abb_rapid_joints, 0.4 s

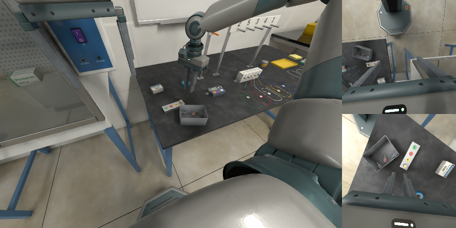R joints -37 136 33 114 119 -66 116, 528 -327 125, -1 -1 -100, 94 33 -1, 26. L joints 122 17 -79 103 125 -101 92, 442 4 322, 0 0 -100, 0 100 0, 128. Torso joints 578. Camera 126 -35 480, 60 -28 -75, -43 -90 0
T_ROB_R: MoveAbsJ [-37.2,135.7,33.4,114.1,118.8,-66.0,115.9], vmax, fine, tool0;
T_ROB_R: g_MoveTo 26.0;
T_ROB_L: MoveAbsJ [121.9,16.8,-79.2,102.5,124.6,-101.1,92.2], vmax, fine, tool0;
T_ROB_L: g_MoveTo 128.0;
Set_torso [577.7];

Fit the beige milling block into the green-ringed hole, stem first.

T_ROB_R: MoveAbsJ [-45.8,138.0,36.5,113.8,113.7,-61.0,138.3], vmax, fine, tool0;
T_ROB_L: MoveAbsJ [121.8,16.7,-79.2,102.5,124.6,-101.1,92.2], vmax, fine, tool0;
